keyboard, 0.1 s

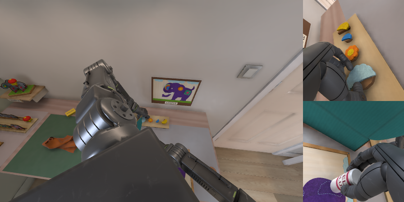R 26 658 184, 0 100 0, -75 0 66, 22, tips 13 21 105, 20 55 105, 5 56 106, -8 36 47, -18 35 43. L -60 727 451, 0 100 0, -100 0 -1, 14, tips 14 -20 91, 14 -57 91, 5 -37 55, -8 -33 50, -18 -34 45. Base. Head 59 49. Camera 743, 0 75 66, 100 0 0

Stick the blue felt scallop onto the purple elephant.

R> x15 L> r6 x14
